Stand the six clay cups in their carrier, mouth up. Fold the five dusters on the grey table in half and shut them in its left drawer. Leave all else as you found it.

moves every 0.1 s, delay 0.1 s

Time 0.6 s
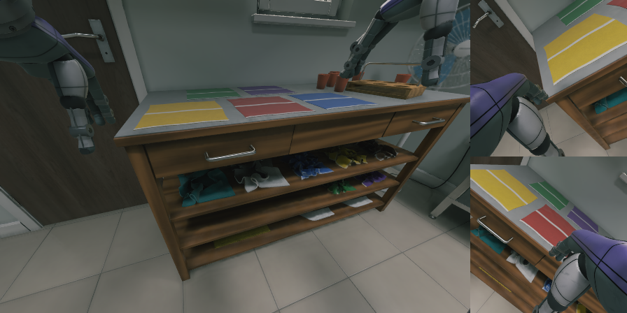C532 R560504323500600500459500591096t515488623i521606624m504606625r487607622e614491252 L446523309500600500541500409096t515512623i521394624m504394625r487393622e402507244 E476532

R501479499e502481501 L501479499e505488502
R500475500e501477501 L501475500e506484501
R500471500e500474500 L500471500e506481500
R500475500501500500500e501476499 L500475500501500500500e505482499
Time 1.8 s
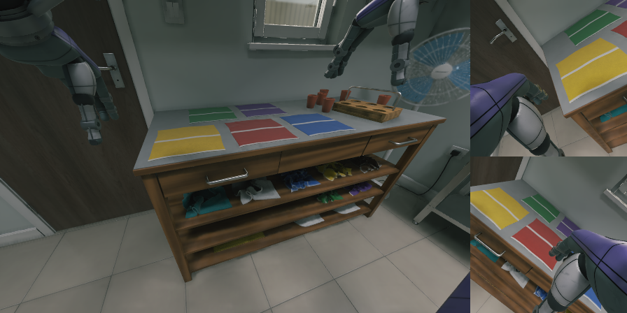C532 R557505331500600501459499591096t515488623i521606624m504606625r487607622e612492260 L442523317500600501541501409096t515512623i521394624m504394625r487393622e404515251 E476532

R500479500e501476498 L500479501e504480497
R500480500e501477498 L500480501e504481497
R500480501e500477499 L500480500e504482498
R500479501e500477499 L500479500e504482498
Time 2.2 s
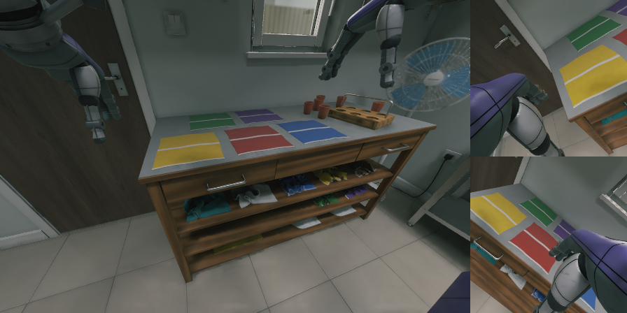C532 R555507334500600501459499591096t515488623i521606624m504606625r487607622e611492263 L441525320500600501541501409096t515512623i521394624m504394625r487393622e405517253 E476532

R500480500e501478499 L499480500e504482498
R500479500e500477498 L500479500e504481498
R500480500e500478499 L500480500e504482499
R500479500e500478499 L500480501e504482499
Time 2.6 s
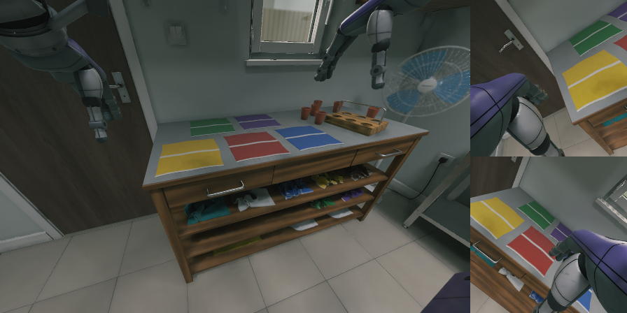C532 R554507337500600501459499591096t515488623i521606624m504606625r487607622e610491265 L440525322500600501541501409096t515512623i521394624m504394625r487393622e405518255 E476532

R500480501e500478499 L499480501e504482499
R500480501e499478499 L500480500e504482499
R499480500e499479499 L500480500e504483500
R499480500e499480500 L500480500e504484500
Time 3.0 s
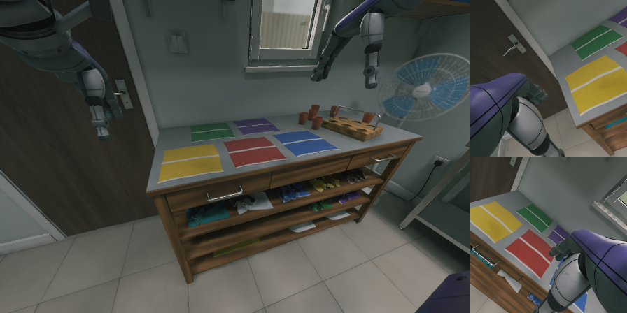C532 R553508339500600501459499591096t515488623i521606624m504606625r487607622e608491266 L439526325500600501541501409096t515512623i521394624m504394625r487393622e406520256 E476532

R500481500e500480500 L500481500e504484500
R500480501e500479500 L500481500e504483500
R500479501e499478500 L500479501e505482501
R500479500e499479500 L500479501e505483501
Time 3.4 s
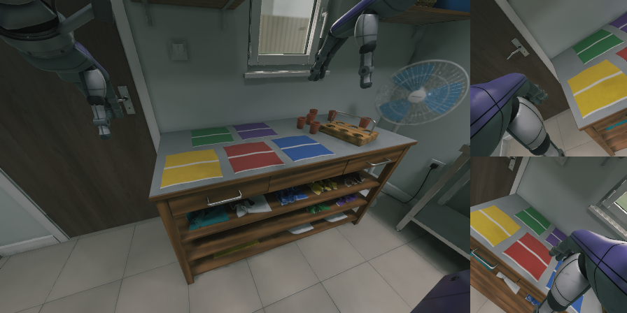C532 R552508341500600501459499591096t515488623i521606624m504606625r487607622e607491268 L438526326500600501541501409096t515512623i521394624m504394625r487393622e407521258 E476532

R500481500e500481500 L500481500e505484501
R500484501499500500500e500482501 L500484500e504487501
R500487501e501484501 L500487501499500500500e504489501
R500492500e501490501 L499492501e504495502
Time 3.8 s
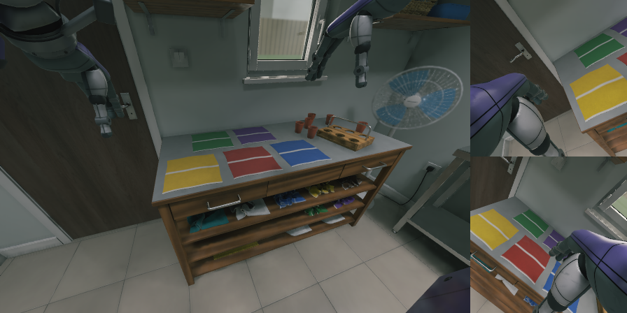C532 R552508343500600501459499591096t515488623i521606624m504606625r487607622e606491270 L437526328500600501541501409096t515512623i521394624m504394625r487393622e408523260 E476532

R499497500e501497501 Le503501502
hold
hold
hold
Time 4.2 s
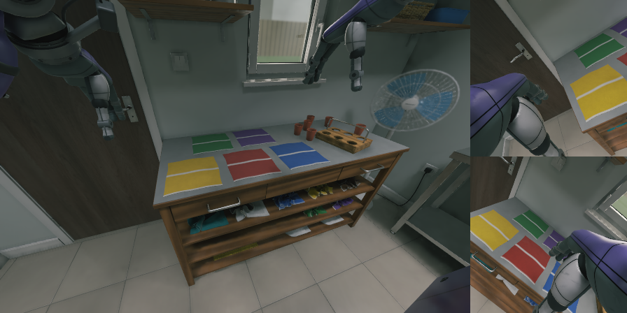C532 R551510344500600500459500591096t515488623i521606624m504606625r487607622e606492271 L437528329500600500541500409096t515512623i521394624m504394625r487393622e409526261 E476532

E496501
E478504
E454508
E437511
E442510
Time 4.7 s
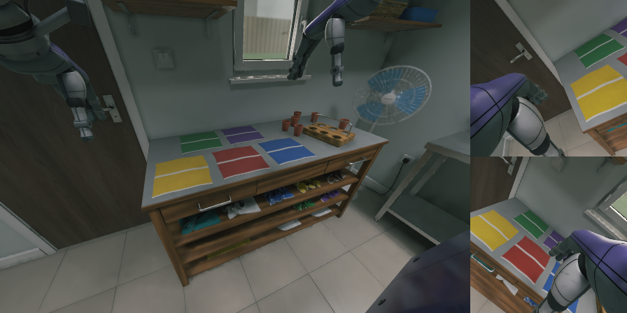C533 R539509349500600500450500586096t515488623i521606624m504606625r487607622e601491282 L426527322500600500550500414096t515512623i521394624m504394625r487393622e406525252 E470533

hold
hold
hold
hold
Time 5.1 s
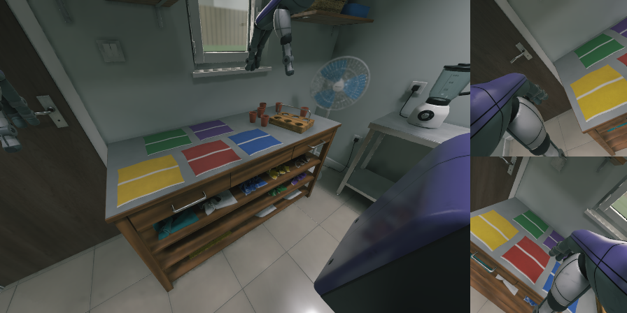C535 R518508354500600500436500577096t515488623i521606624m504606625r487607622e591491298 L412527309500600500564500423096t515512623i521394624m504394625r487393622e403525236 E460535

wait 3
E494507
E478530
E454561
E435587
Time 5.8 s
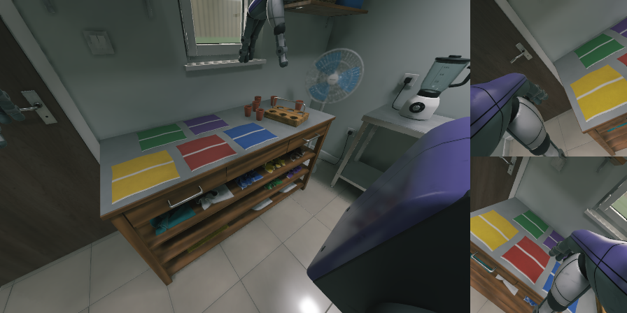C538 R512507355500600500432500574096t515488623i521606624m504606625r487607622e588489303 L408525305500600500568500426096t515512623i521394624m504394625r487393622e403524232 E458538

E429595
E441580
hold
hold
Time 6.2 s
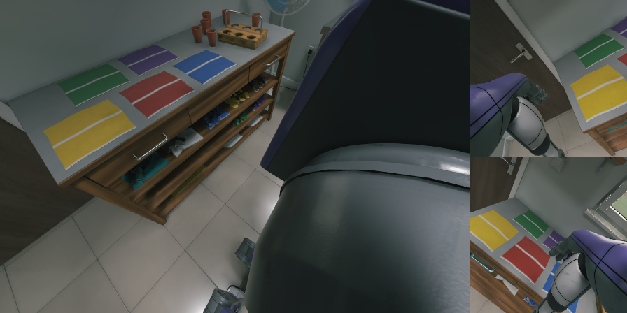C559 R478500358500600500415500553096t515488623i521606624m504606625r487607622e565483329 L391519283500600500585500447096t515512623i521394624m504394625r487393622e406517211 E442559

hold
hold
hold
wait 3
B501496499
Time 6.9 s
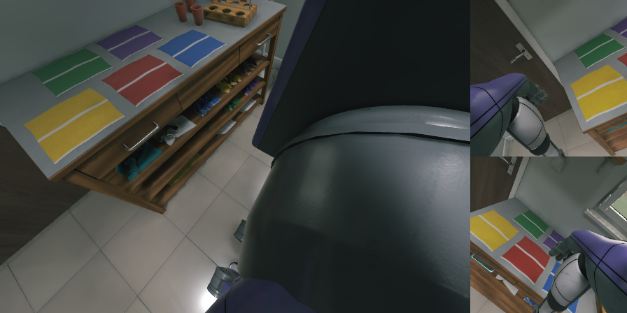C562 R474499358500600500413500550096t515488623i521606624m504606625r487607622e561482332 L390518280500600500587500450096t515512623i521394624m504394625r487393622e407516208 E440562

B503491498
B505486496
B507481495
B509477493
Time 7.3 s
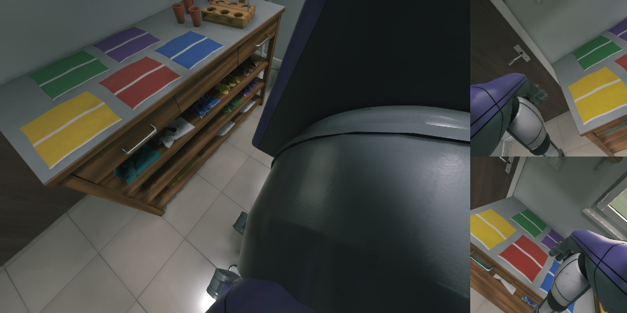C562 R474499358500600500413500550096t515488623i521606624m504606625r487607622e561482331 L390518280500600500587500450096t515512623i521394624m504394625r487393622e406516207 E440562

B510473492
B511470491
B511466491
B512464490
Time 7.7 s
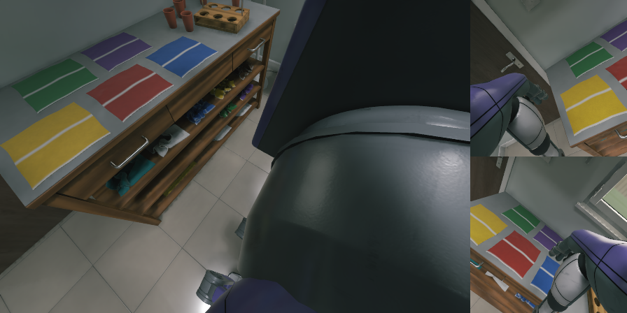C562 R474499358500600500413500550096t515488623i521606624m504606625r487607622e561482330 L390518280500600500587500450096t515512623i521394624m504394625r487393622e406516206 E440562

B513462490
B514462489
B514461489
R500500501 B513463489
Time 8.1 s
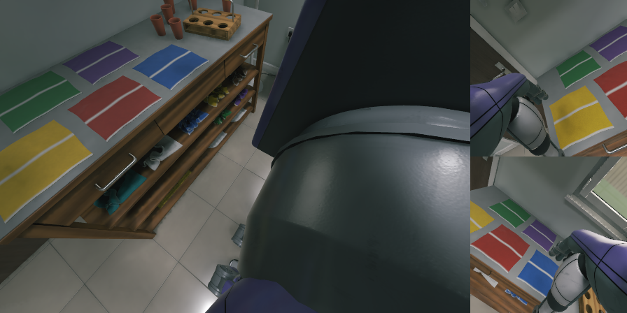C562 R474499358500600500413500550096t515488623i521606624m504606625r487607622e561482330 L390518280500600500587500450096t515512623i521394624m504394625r487393622e406516206 E440562

B513463490
B512465490
B512467491
B511471492
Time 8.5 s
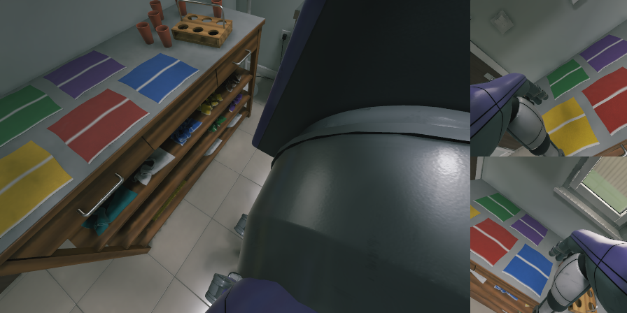C562 R474499359500600500413500550096t515488623i521606624m504606625r487607622e561482330 L390518280500600500587500450096t515512623i521394624m504394625r487393622e406516206 E440562

B509475493
B507479494
B506484495
B504489497
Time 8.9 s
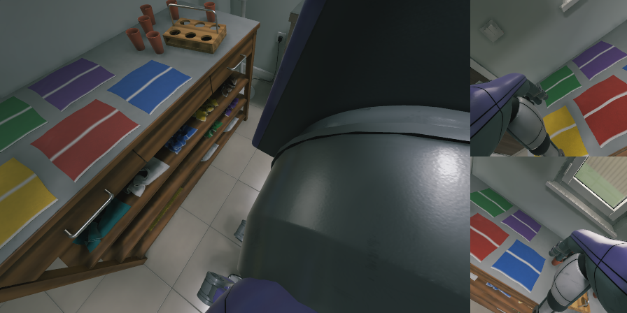C562 R474499359500600500413500550096t515488623i521606624m504606625r487607622e561482331 L390518280500600500587500450096t515512623i521394624m504394625r487393622e406516207 E440562

B502494498
hold
B501498500
B502496500
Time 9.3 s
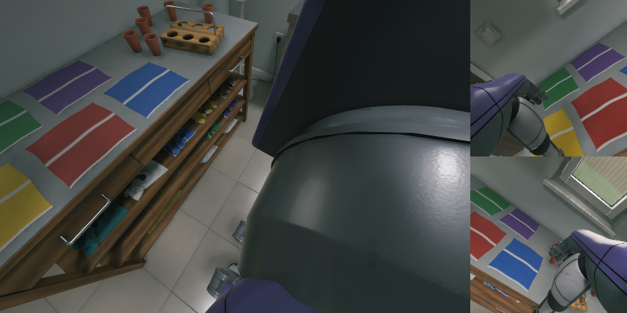C562 R474499359500600500413500550096t515488623i521606624m504606625r487607622e561482332 L390518280500600500587500450096t515512623i521394624m504394625r487393622e406516209 E440562

B503494500
B504492500
B504489500
B505487500
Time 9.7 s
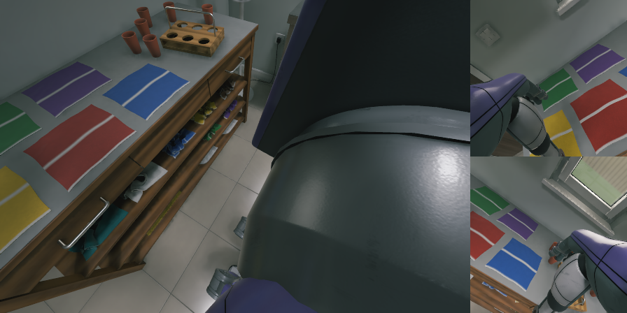C562 R474499359500600500413500550096t515488623i521606624m504606625r487607622e561482331 L390518280500600500587500450096t515512623i521394624m504394625r487393622e406516208 E440562

B506485500
B508484500
B508482500
B509480501
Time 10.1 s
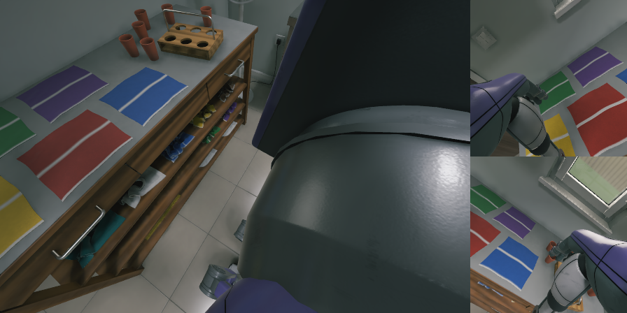C562 R474499359500600500413500550096t515488623i521606624m504606625r487607622e561482331 L390518280500600500587500450096t515512623i521394624m504394625r487393622e406516207 E440562

B510478501
B510476500
B511474500
B512472500
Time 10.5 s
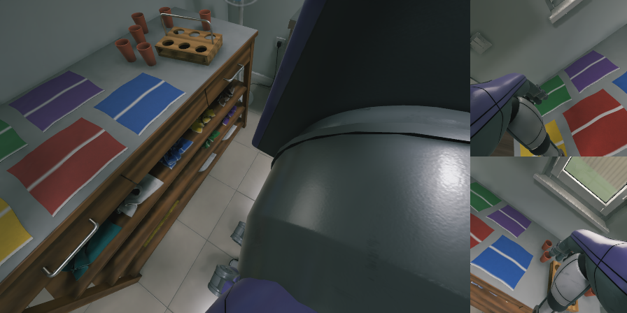C562 R474499359500600500413500550096t515488623i521606624m504606625r487607622e561482330 L390518280500600500587500450096t515512623i521394624m504394625r487393622e406516207 E440562

B513471500
B513470500
B514469500
B515467500
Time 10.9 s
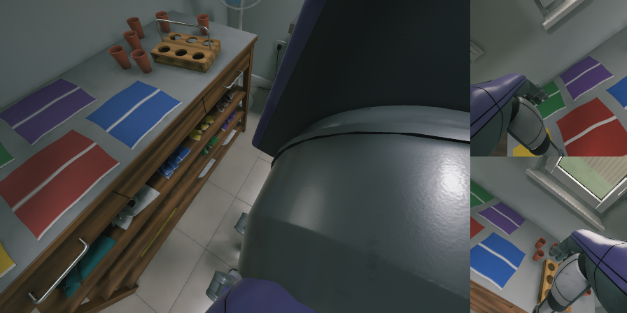C562 R474499359500600500413500550096t515488623i521606624m504606625r487607622e561482330 L390518280500600500587500450096t515512623i521394624m504394625r487393622e406516207 E440562

B515465500
B515464501
B516463501
B517462500
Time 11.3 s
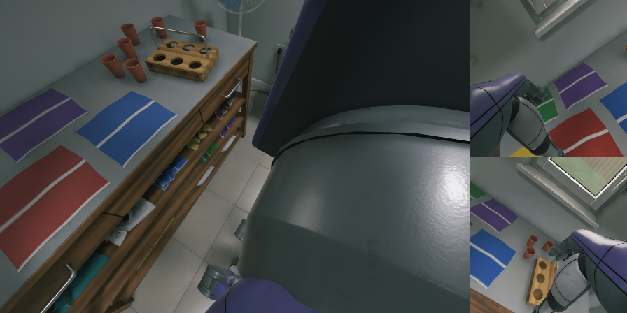C562 R474499359500600500413500550096t515488623i521606624m504606625r487607622e561482330 L390518280500600500587500450096t515512623i521394624m504394625r487393622e406516206 E440562

B517461500
B517460500
B517460500
B518460500
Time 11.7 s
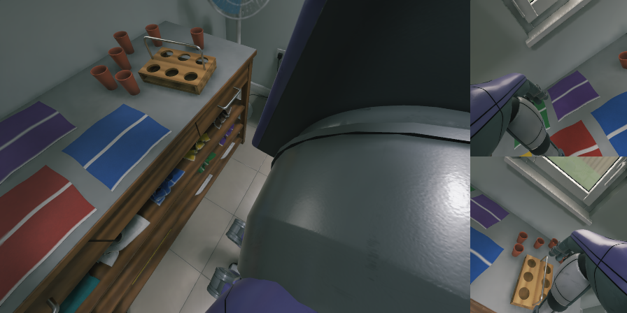C562 R474499359500600500413500550096t515488623i521606624m504606625r487607622e561482329 L390518280500600500587500450096t515512623i521394624m504394625r487393622e406516206 E440562

B518459501
B519458501
B518458500
B519457500
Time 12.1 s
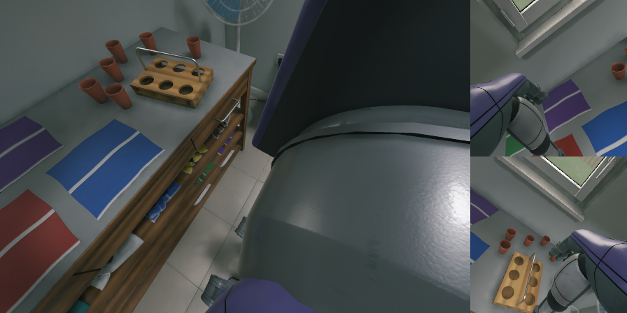C562 R474499359500600500413500550096t515488623i521606624m504606625r487607622e561482329 L390518280500600500587500450096t515512623i521394624m504394625r487393622e406516206 E440562

B518458500
B519458500
B518459500
B518458501
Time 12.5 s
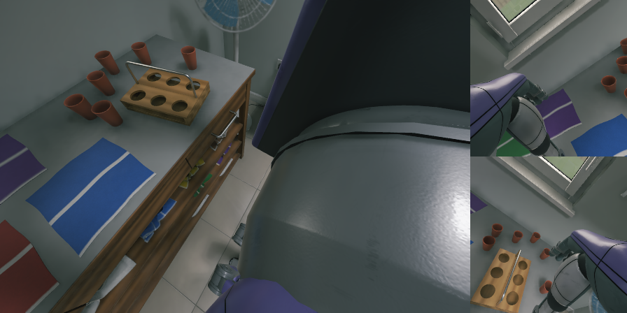C562 R474499359500600500413500550096t515488623i521606624m504606625r487607622e561482329 L390518280500600500587500450096t515512623i521394624m504394625r487393622e406516206 E440562

B518458501
B518458500
B518460500
B517461500
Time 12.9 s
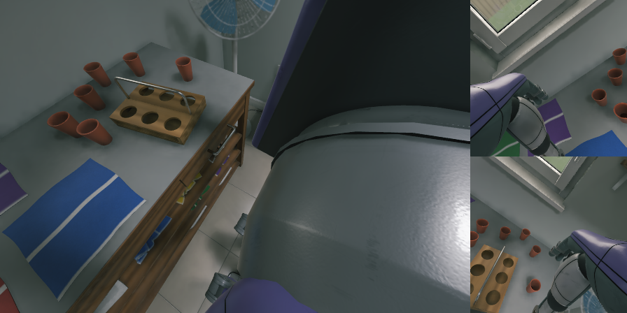C562 R474499359500600500413500550096t515488623i521606624m504606625r487607622e561482329 L390518280500600500587500450096t515512623i521394624m504394625r487393622e406516206 E440562

B517461500
B516462500
B516463501
B516464501
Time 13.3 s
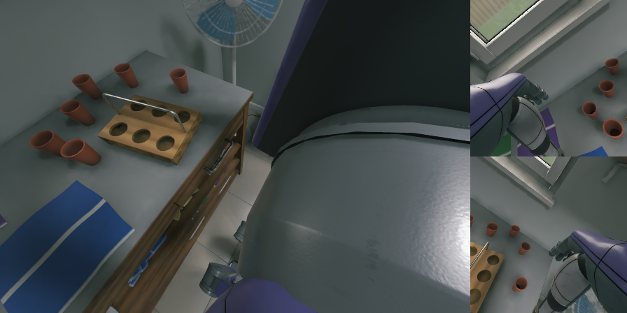C562 R474499359500600500413500550096t515488623i521606624m504606625r487607622e561482329 L390518280500600500587500450096t515512623i521394624m504394625r487393622e406516206 E440562

B516465500
B515467500
B514468500
B513469500
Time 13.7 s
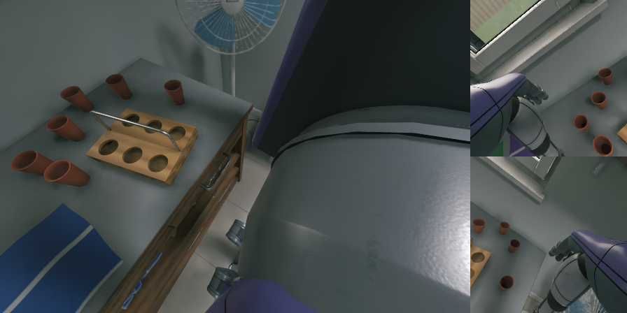C562 R474499359500600500413500550096t515488623i521606624m504606625r487607622e561482330 L390518280500600500587500450096t515512623i521394624m504394625r487393622e406516207 E440562

B513470500
B512472500
B512474501
B510476501
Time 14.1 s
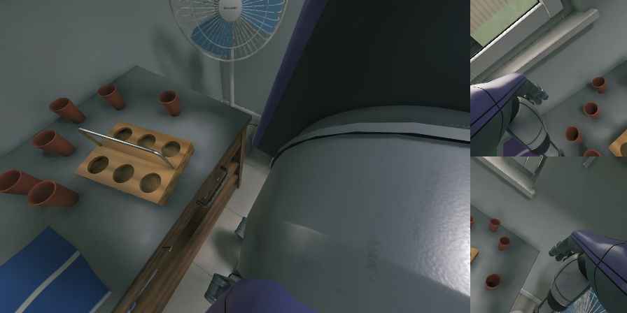C562 R474499359500600500413500550096t515488623i521606624m504606625r487607622e561482330 L390518280500600500587500450096t515512623i521394624m504394625r487393622e406516207 E440562

B509478500
B509479500
B509481500
B508483500
